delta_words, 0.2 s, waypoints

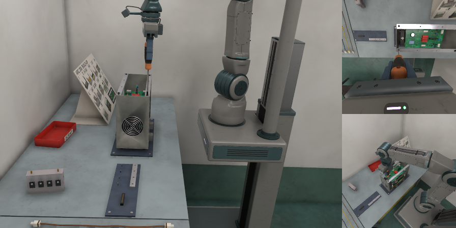R -68 235 1140, -1 100 0, -13 0 99, 31. Base. Camera 639, 2 38 93, 100 -6 0

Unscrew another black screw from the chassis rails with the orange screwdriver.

R down 2 ccw 26 close 10 B500500500
